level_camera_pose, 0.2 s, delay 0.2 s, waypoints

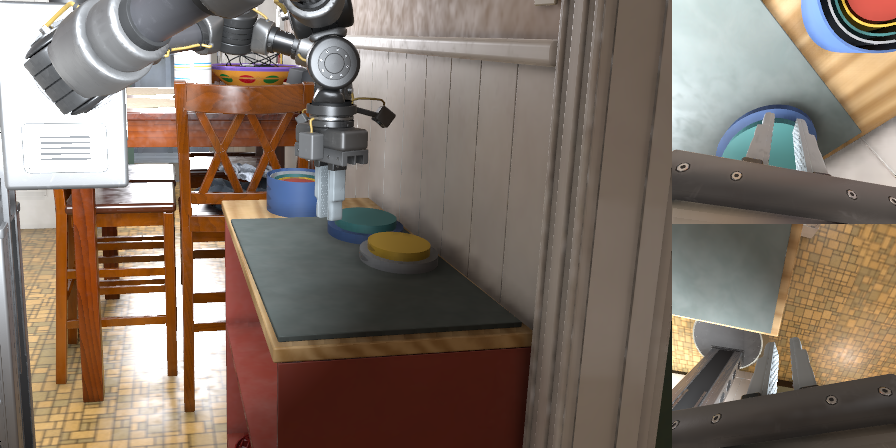R -4 245 1101, 0 100 0, 62 0 -79, 15. L -3 331 1845, 0 100 0, 67 0 74, 23. Base. Camera 451, 1 23 97, 100 -2 0
R499561525500600500562500421015 L499583711500600500567500574023 B500500500

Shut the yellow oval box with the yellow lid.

R499561525500600500560500420015 L510586687500600500542500591023
